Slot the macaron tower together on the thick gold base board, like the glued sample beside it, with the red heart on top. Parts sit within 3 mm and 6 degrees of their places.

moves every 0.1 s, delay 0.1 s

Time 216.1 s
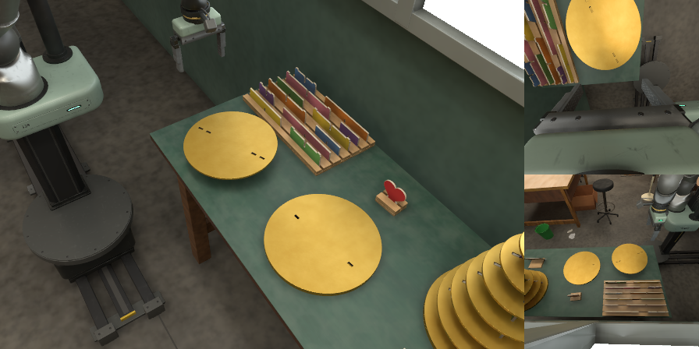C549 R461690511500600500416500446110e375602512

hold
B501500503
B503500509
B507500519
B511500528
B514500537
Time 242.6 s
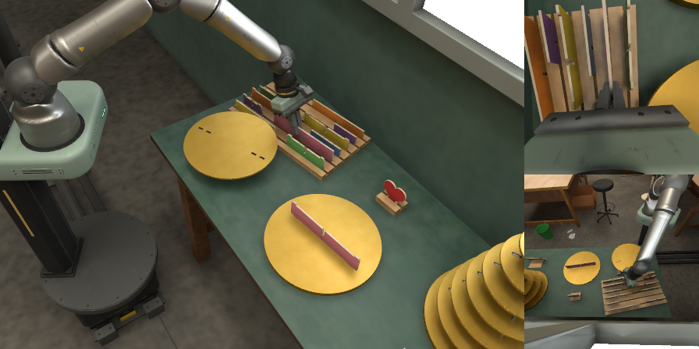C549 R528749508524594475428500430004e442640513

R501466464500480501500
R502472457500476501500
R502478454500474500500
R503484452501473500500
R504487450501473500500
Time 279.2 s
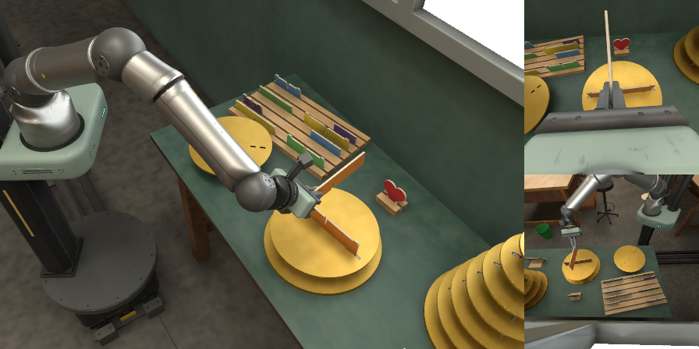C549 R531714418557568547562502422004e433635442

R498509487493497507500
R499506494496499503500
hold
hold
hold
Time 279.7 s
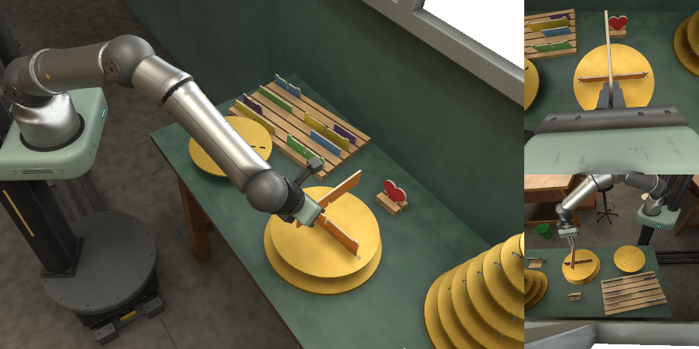C549 R530717412549577541565499424004e436640443

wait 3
R500504500
R500510500501499500500
R500519500
R501525499
R501523500
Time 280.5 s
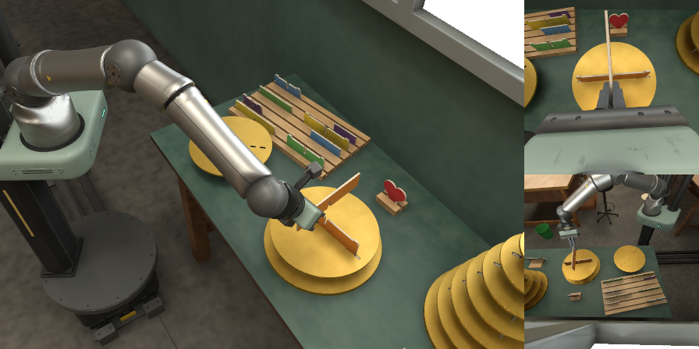C549 R530721412548577542565500424004e437642442

R500519500
R500516500
R500515500
R500514500
R500514500
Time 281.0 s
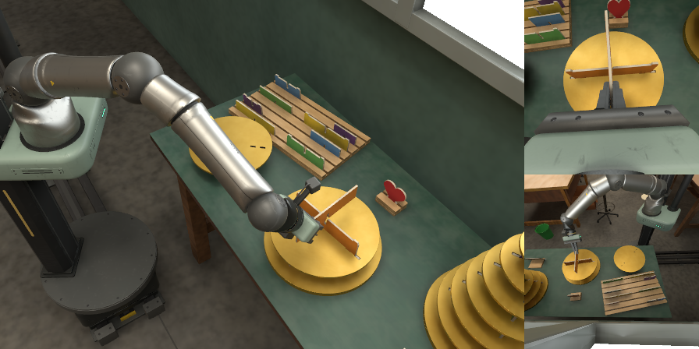C549 R530732412548577542565500424004e439648440

R500514500
R499515500500500500500
R500513500
R500510500
R500508501
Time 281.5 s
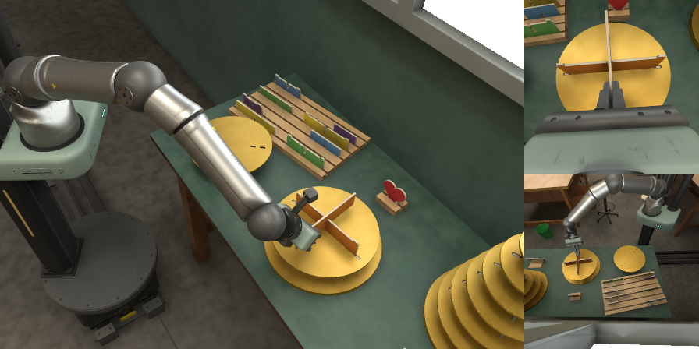C549 R530739412549576542565500424004e440652439

R500507501
R500506500
R500506500
hold
hold
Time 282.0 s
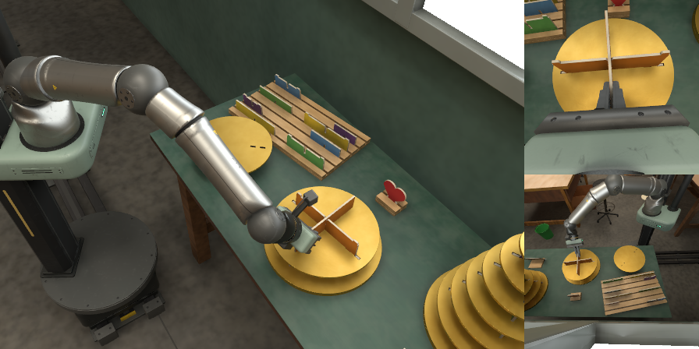C549 R530742412549577542565500424004e441654439

hold
R501501500
hold
hold
hold
R500500500
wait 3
R500500500500500500540
hold
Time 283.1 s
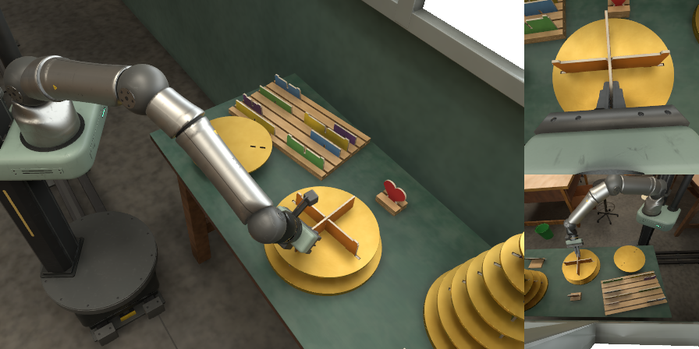C549 R530742412549577542565500424004e441654439

hold
hold
hold
R500496500
R500491500
R500481500
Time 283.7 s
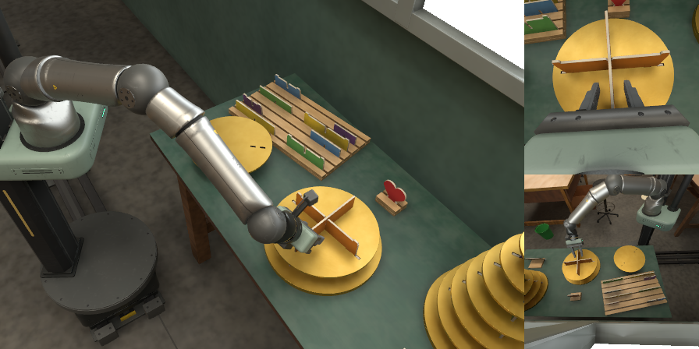C549 R530741412549577542565500424044e441653439

R498475501500499499500
R493480505500495494500
R488489508499491488500
R483496512499488484500
R479500515499485481500
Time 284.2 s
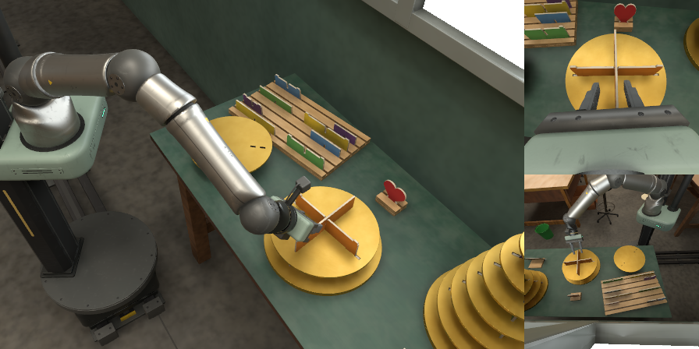C549 R527732414553572545570493429044e437644439

R478503515499484480500
R477504515499484479500
R476505516499484479500
R476505516499484480500
R476506516498484479500e488509479
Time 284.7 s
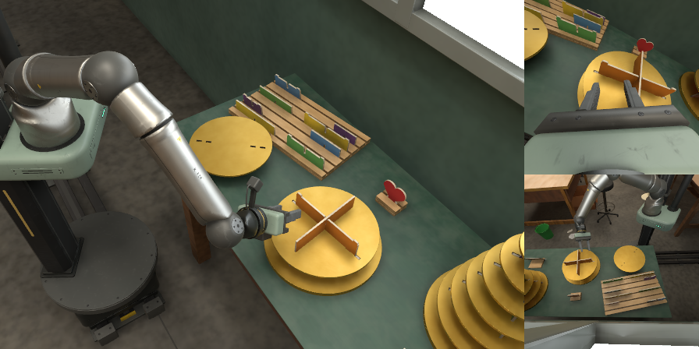C549 R514733424561550562579459455044e427641428

R476506516498484479500
R475506515499484480500
R475507516499484480500
R474507516499484479500
R474507516499484479500
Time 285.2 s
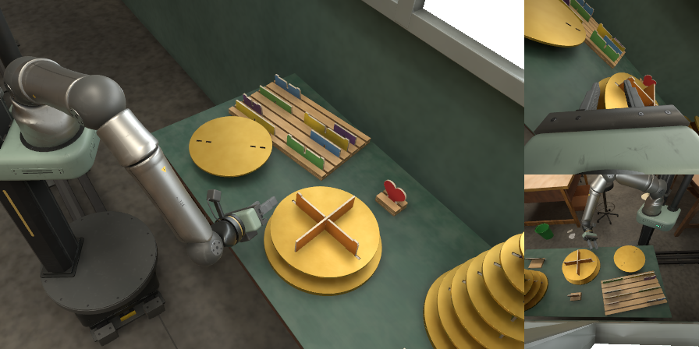C549 R501736432556531577569431477044e423647420

R474507516499484480500
R474507517499484480500
R474508518498484479500
R474509519498484479500
R474509521499484480500
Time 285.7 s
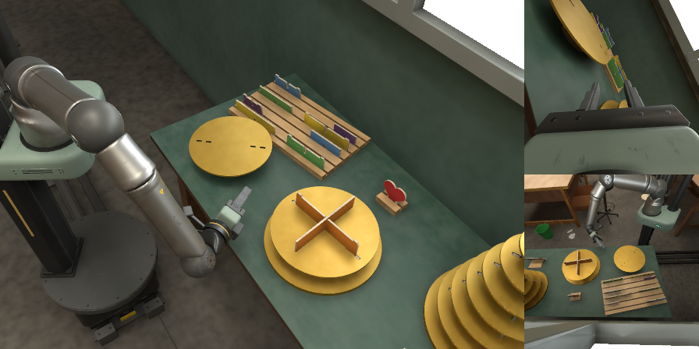C549 R487740442539514591540408497044e422656415

R475509522499484481500e500513496
R477508525499485482500e502510499
R481507526499488484500
R489505522499492490500
R496503515
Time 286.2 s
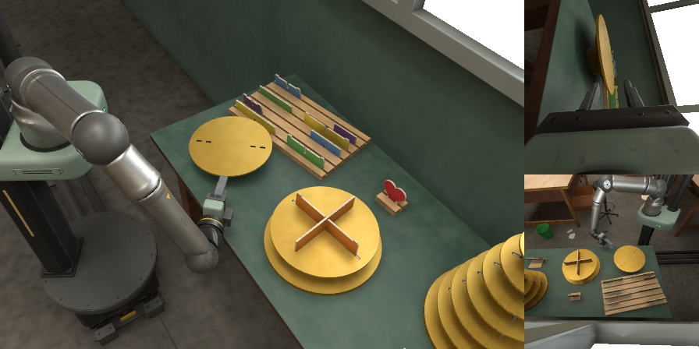C549 R474745455516506598504400506044e423662414

R499501508500499499500
R500500502
hold
hold
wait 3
R501500504
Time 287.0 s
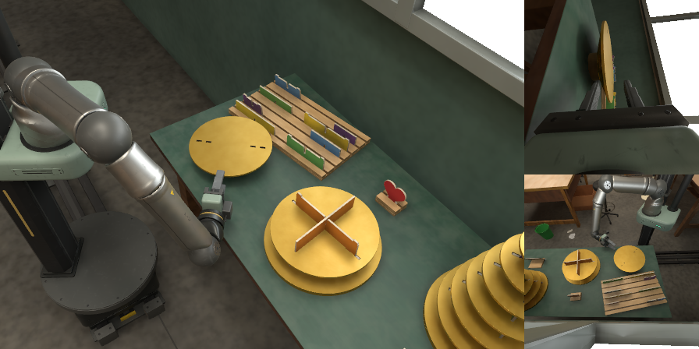C549 R473746459513506599501400506044e424663415

R502500509
R502500514499500501500
R502501517
R502501516500500500500
R502501511
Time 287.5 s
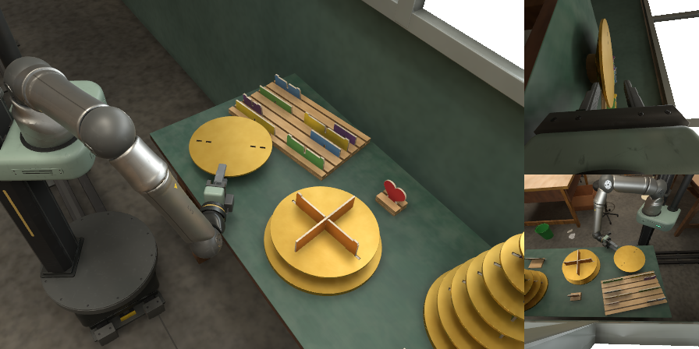C549 R474746466513507599501400507044e426661417

R501500505
hold
R500500500
hold
R500500500500500500460
R500500500500500500460
R500500500500500500460
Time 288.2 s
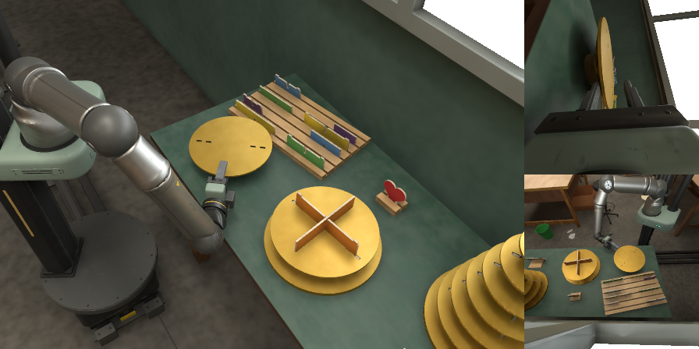C549 R475746468513507599501400507030e427661418

R500500500500500500485
hold
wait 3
R501494499
R503487496500501500500
R511480488501503500500
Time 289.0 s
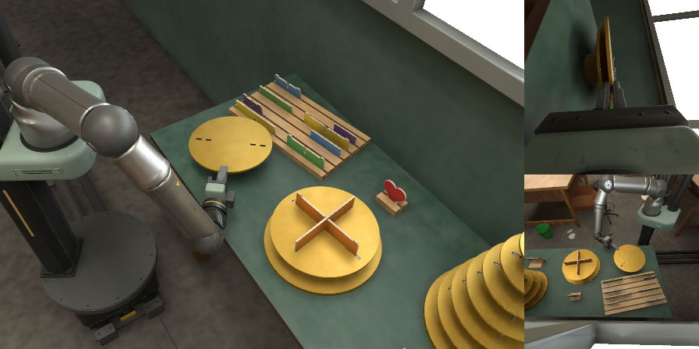C549 R475745468513507599501400507006e427660418

R520476478502505499500
R527477470502508499500
R530480464502510499500
R531484460502511499500
R530488457503512499500
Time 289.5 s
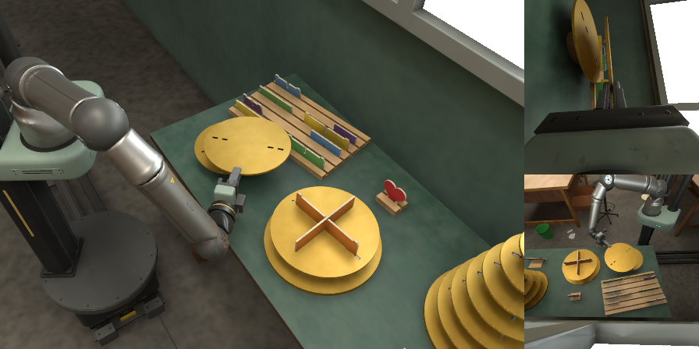C549 R486734454525506597501400506006e423656416

R529491455503514499500e491513487
R528494454502515499500e489514486
R528496453502515499500
R528497453503516499500
R529498453503516499500
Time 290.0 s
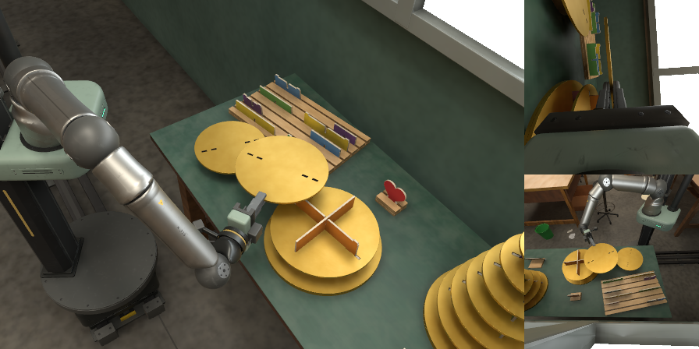C549 R502729429549503587501400503006e419663410

R528500453502516499500
R527502457502515498500
R524503463502514498500
R516506477502509499500
R508508489501504500500
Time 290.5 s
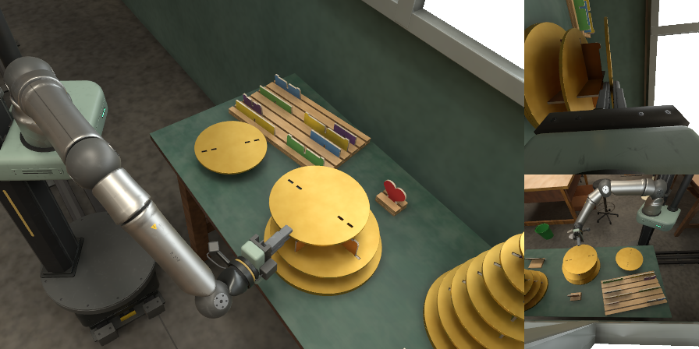C549 R516729404572499570499400499006e418674407

R503506497
R501502500500501499500
R500500500
R500500500501500499500
hold
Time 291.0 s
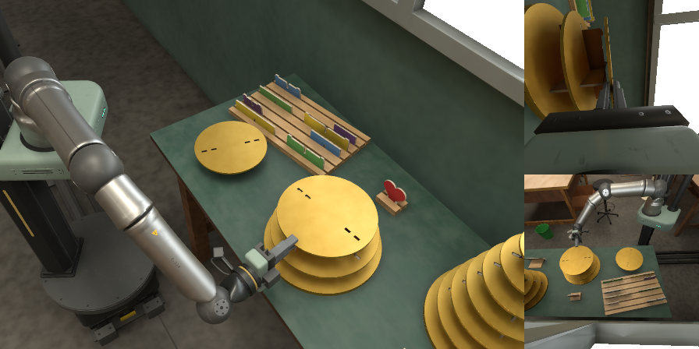C549 R518732401575499567499400499006e419677407

hold
hold
R500501500501500499500
R500503500
R500504501
R500504501
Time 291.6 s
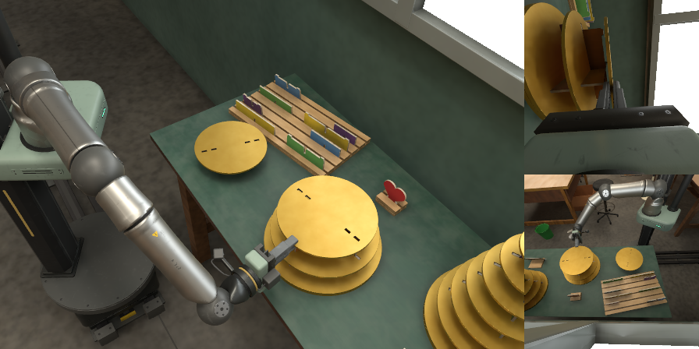C549 R518733401574498567499400498006e419679407

R500504500
R500504500
R500502500500500500500
R500502500499500501500
R500502500498500502500
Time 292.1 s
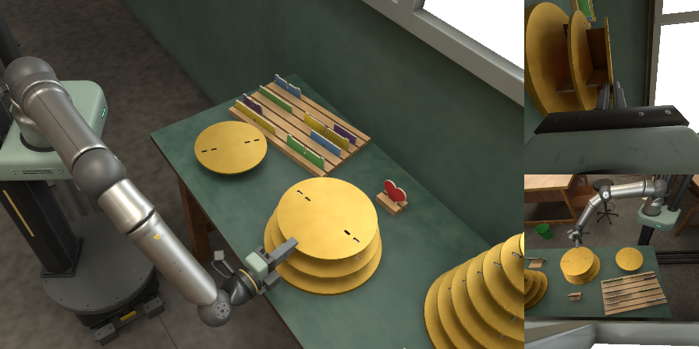C549 R519735402574498567498400498006e419681407

hold
R500501500499500502500
R500502500498500502500
hold
R500502500499500502500
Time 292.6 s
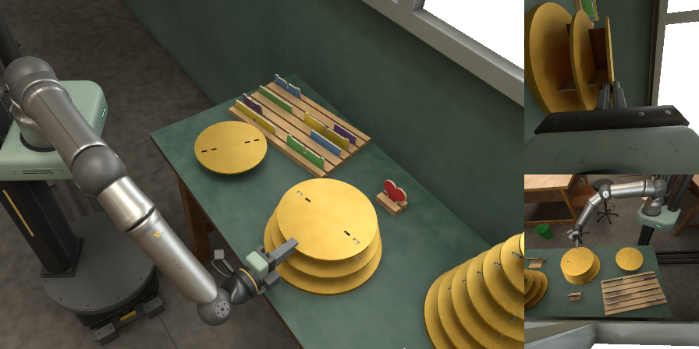C549 R519735402575501567501400501006e419679408

hold
R500502500499500501500
hold
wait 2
R500500500501500499500
hold
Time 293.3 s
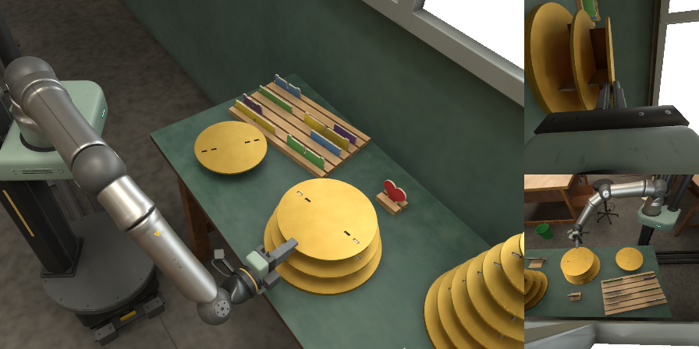C549 R519735402575502567501400501006e419679408

R500500500500500500500
hold
R500500500501500499500
hold
R500500500500500500500
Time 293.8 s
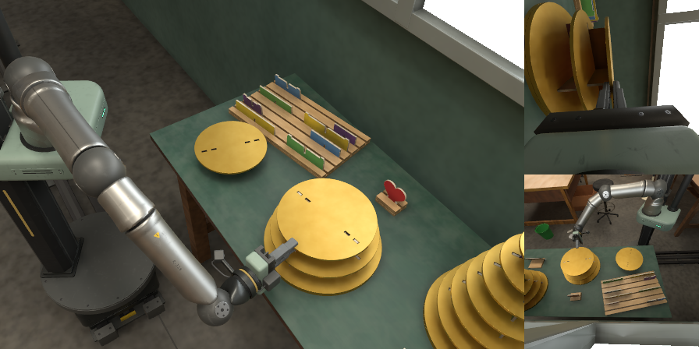C549 R519735402575500567500400500006e419680408

hold
R500500500499500501514
hold
R500500500500500500500
hold
R499500499
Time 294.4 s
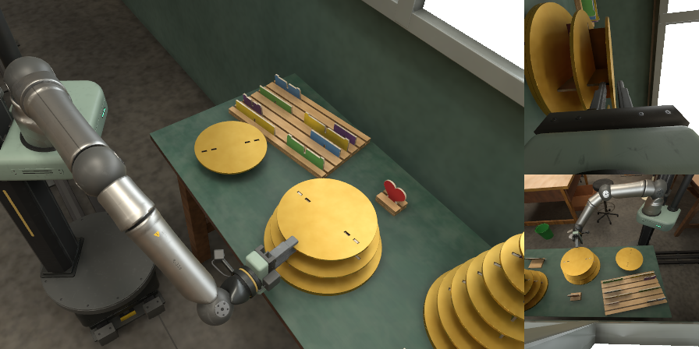C549 R519735402575501567501400501020e419679408

R495501495498500502500
R489501491498500503500
R483500488500501504500
R481498488502503505500
R485496495504505508500
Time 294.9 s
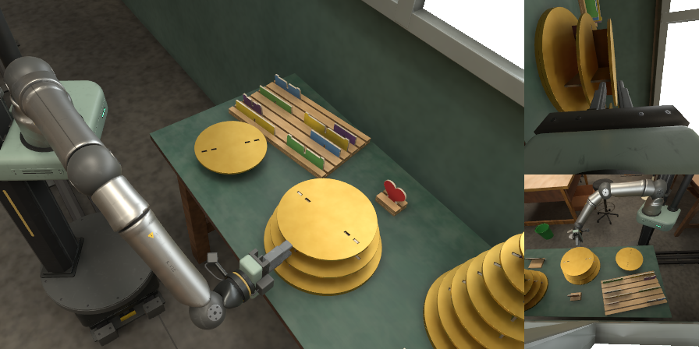C549 R514736398575505566505400502020e417676406

R490495505506506511500
R493493514508509515500
R494492519510511518500
R496491523511511520500
R498492526511512521500
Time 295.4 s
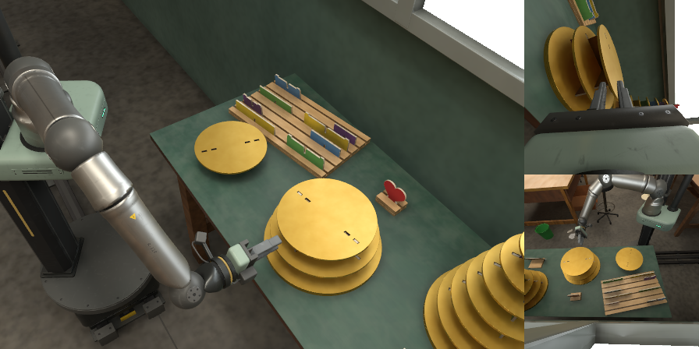C549 R508732402582515555527405486020e413657407

R499492528510512521500
R500493529510512520500
R502495530510513520500e500464525
R504496531510514520500
R506497534509515520500
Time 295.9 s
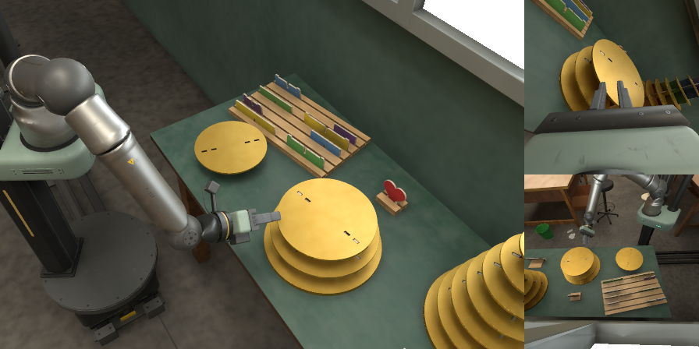C549 R508729417583538540554427457020e413633420

R508499536508516519500
R511501538507517518500
R513504540506518518500
R516505543506519517500
R518506543505521516500
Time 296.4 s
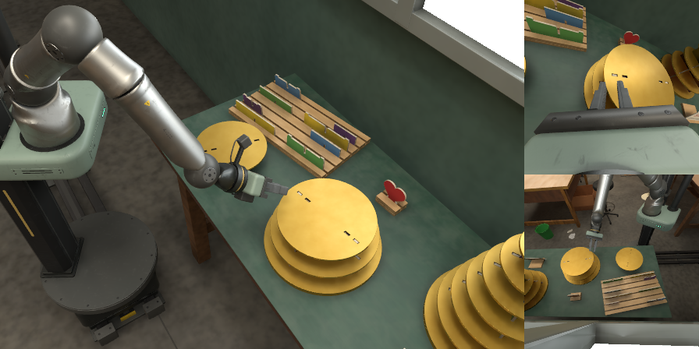C549 R513729438576561522556457429020e417620438

R519508544505522514500
R519508545505523512500
R519508542504523509500
R520507540503523507500
R521507541503524506500
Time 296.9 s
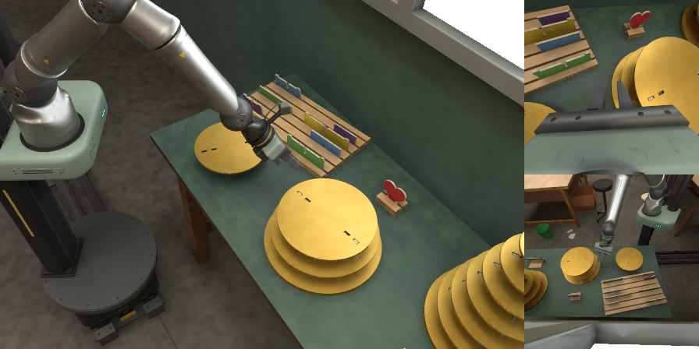C549 R524733462563578500529477407020e429618467

R522508542503525504500
R522508542504526502500
R521507541504526500500
R520506539504526499500
R520507539504526498500
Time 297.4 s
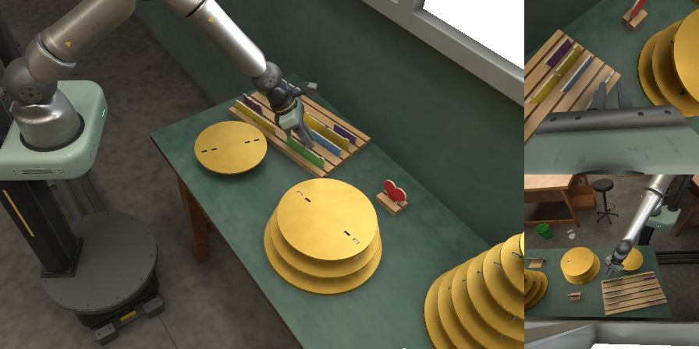C549 R536737485552583479483486402020e437629506

R519507538504526496500
R518507538504525495500
R517508535504524495500
R515510530504522496500
R511510521503515497500
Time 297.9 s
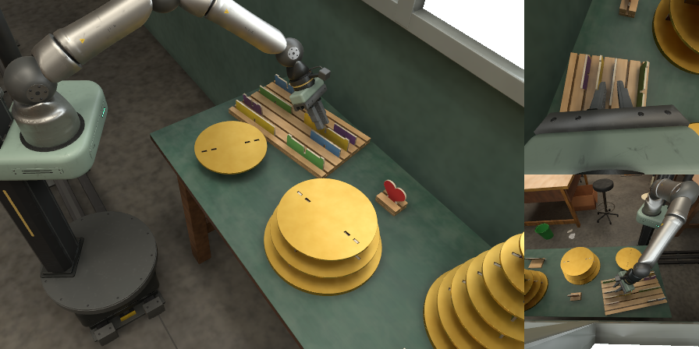C549 R546741505543582462439496421020e440652529

R506509512501508498500
R502506505
R501502501
hold
hold
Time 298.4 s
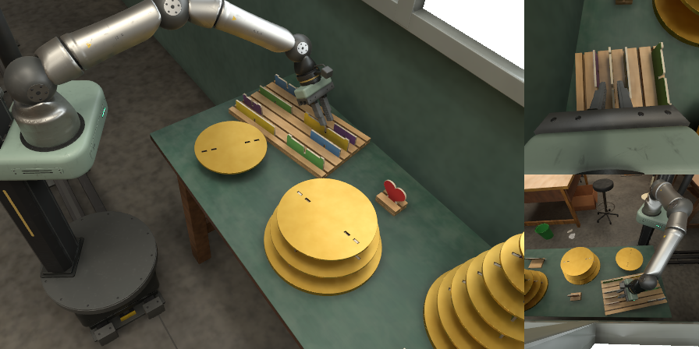C549 R549745512539582458427499431020e442663531

hold
hold
hold
R500505500
R499510500501501500500
R499516500
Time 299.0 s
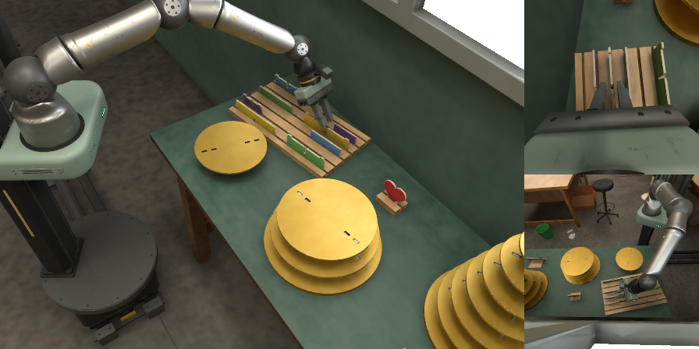C549 R549747512539582458427500432020e443664531

R499520501
R500519501
R500512500
hold
R500502500
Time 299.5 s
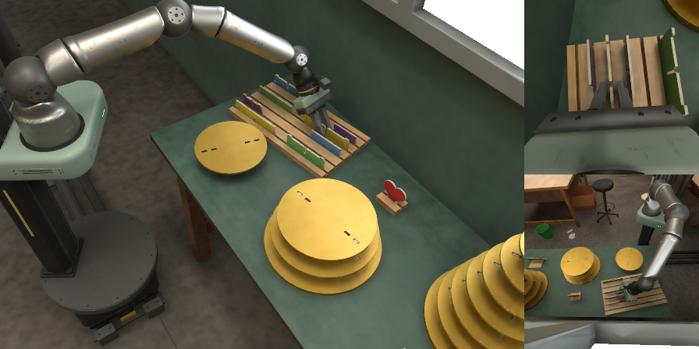C549 R549754512539582458427500432020e444669531

hold
R500500500
R500499500500500500480
hold
hold
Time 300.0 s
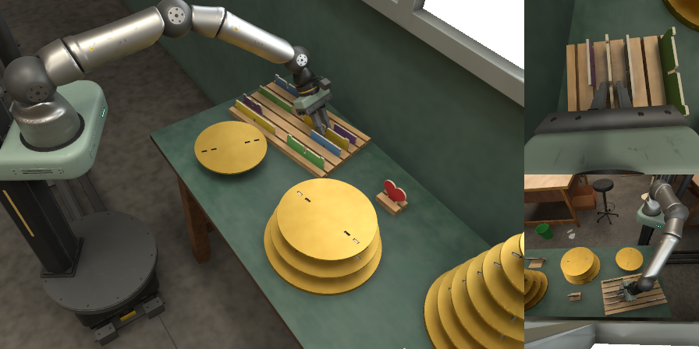C549 R549755512539582458427500432005e444669530

hold
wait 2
R500495500
R500487500
R499475498
R499465493
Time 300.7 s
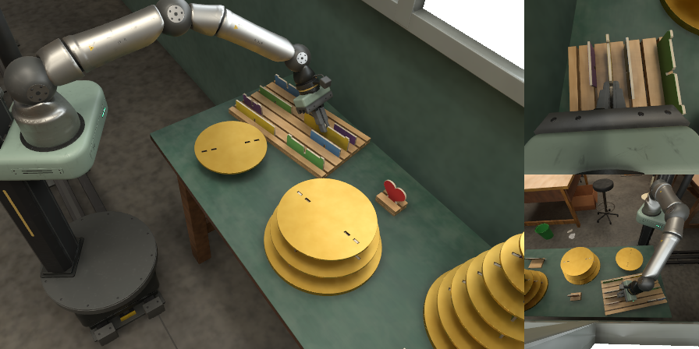C549 R549752512539582458427500432005e443667530

R499459484
R498460474
R496465466
R495470460500501500500
R496475456
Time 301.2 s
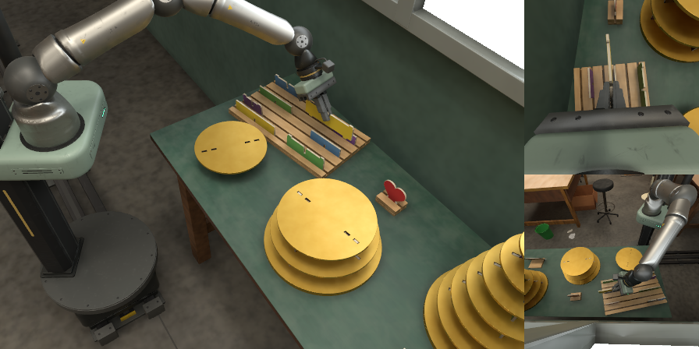C549 R547730499539582458427500432005e440647525

R496478455500501501500
R495481454
R495483453499501500500
R495483452
R495484452500501500500
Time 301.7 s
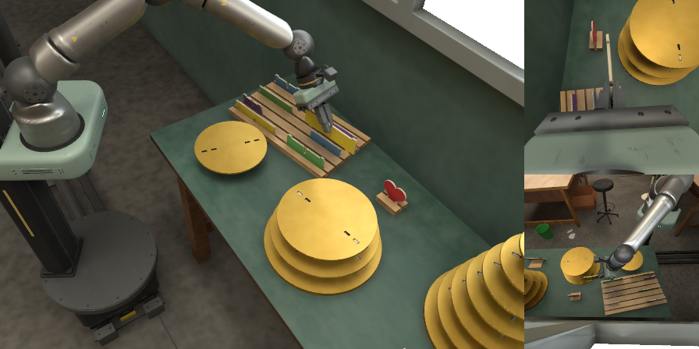C549 R545720476538582457426500433005e440638515

R495485452
R495487452500501500500
R495489451
R495492451
R495496450500501500500
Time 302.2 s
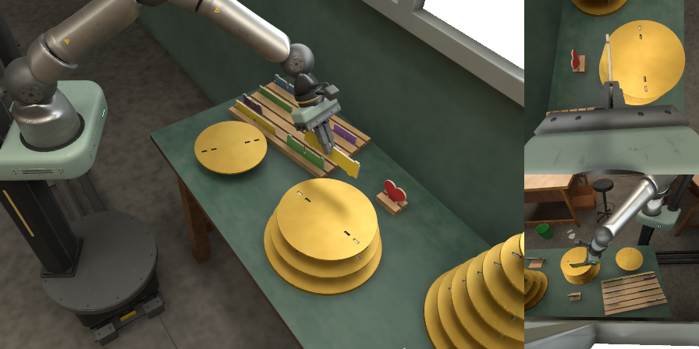C549 R541712449537582457425500434005e440631501

R495500451
R496504455
R496506461
R497507474
R498507486
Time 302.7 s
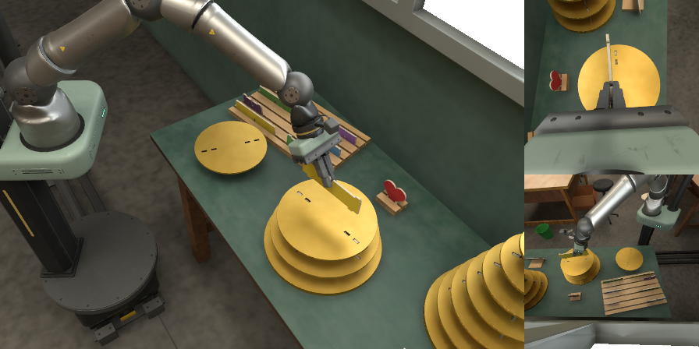C549 R539712423537582457424500435005e441630485

R499504495
hold
R500500500
hold
hold
hold
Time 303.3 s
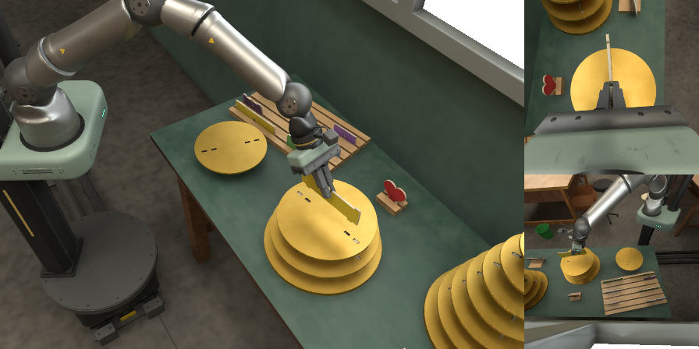C549 R538714419537582457424500435005e442631483

hold
R500505500
R501511501
R501520501500501500500
R501525501
R501522500
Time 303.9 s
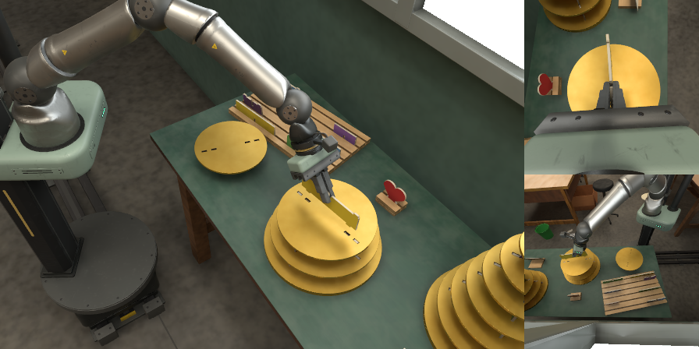C549 R538721420536582456424500436005e443634483

R500514500
R499506500
hold
R500500500
hold
hold
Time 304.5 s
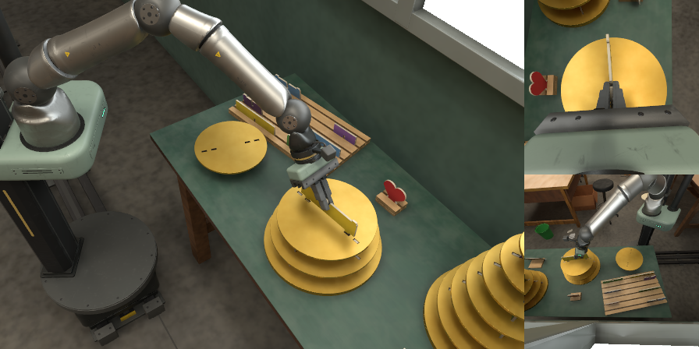C549 R538726420537582456424500435005e445637483

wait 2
R500501500499500500500
R500503500
R500505500
R500505499
R500505499
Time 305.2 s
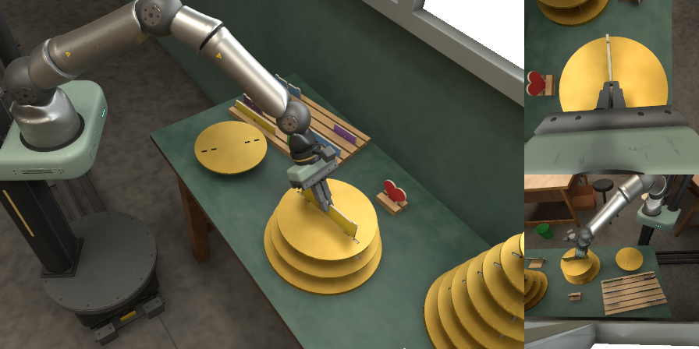C549 R538728420537582456424499436005e446638484

R500505500
R500505500
R500505500
hold
R500505500
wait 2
R500500500500500500500
hold
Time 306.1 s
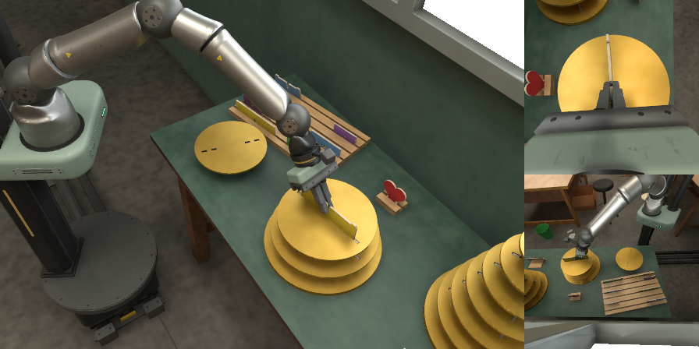C549 R538729420537582456424499435005e446639483

hold
hold
R500501500500500500510
hold
hold
R501499500
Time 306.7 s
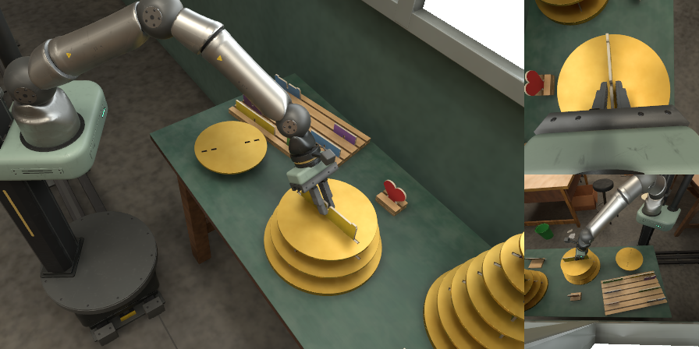C549 R538729420537582456424499435015e446639483

R501497500
R500494500499500500500
R499488500
R500478500
R498473504
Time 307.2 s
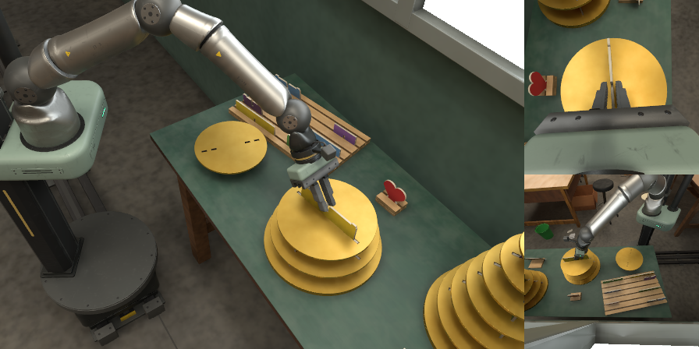C549 R538725420537582455424499435015e446638484

R493479515501500501500
R488489528
R483498539501499502500
R480504547502499502500
R479507548502500502500
